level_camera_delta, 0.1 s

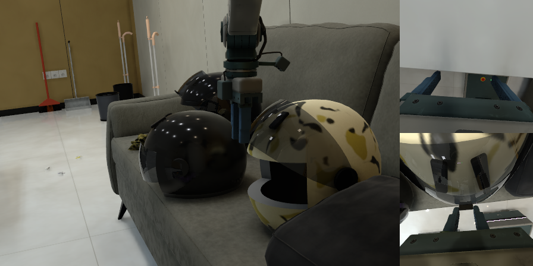R 65 239 956, -7 100 -2, 29 0 -96, 30. L -855 102 799, 0 100 0, 94 0 33, 110. Camera 469, -2 23 97, 100 8 0

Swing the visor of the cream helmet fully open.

R507490503498500505490 L500500500
